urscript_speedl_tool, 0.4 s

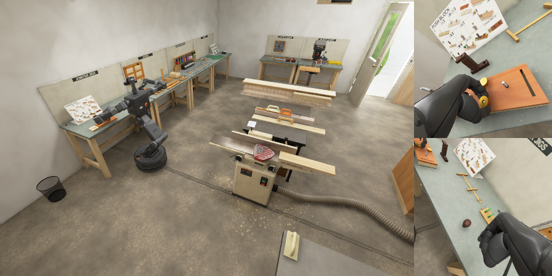R -1074 1223 2895, 0 100 0, -100 0 -3, 0, tips 21 44 80, 17 48 125, 6 44 75, -10 40 67, -22 38 60. L -1428 1380 2317, -1 100 0, 96 1 -26, 20, tips 16 -29 124, 24 -63 125, 6 -65 126, -10 -41 64, -21 -40 58. Base. Camera 2289, -1 59 80, 100 1 0

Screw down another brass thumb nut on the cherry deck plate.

speedl(in_tool([0.000, 0.000, 0.000, 0.00, 0.00, 0.00]), a=5) # right
rq_move(255) # right
set_thumb([0.000, 0.000, 0.000]) # right
set_index([0.000, 0.000, 0.000]) # right
set_middle([0.000, 0.000, 0.000]) # right
set_ring([0.000, 0.000, 0.000]) # right
set_little([0.000, 0.000, 0.000]) # right
speedl(in_tool([-0.002, 0.002, 0.004, 0.00, 0.00, 0.00]), a=5) # left
rq_move(242) # left
set_thumb([-0.001, -0.006, -0.003]) # left
set_index([0.000, 0.004, -0.003]) # left
set_middle([-0.001, 0.001, -0.003]) # left
set_ring([0.000, 0.000, -0.010]) # left
set_little([-0.001, -0.001, -0.006]) # left
set_base([0.000, 0.000, 0.000])
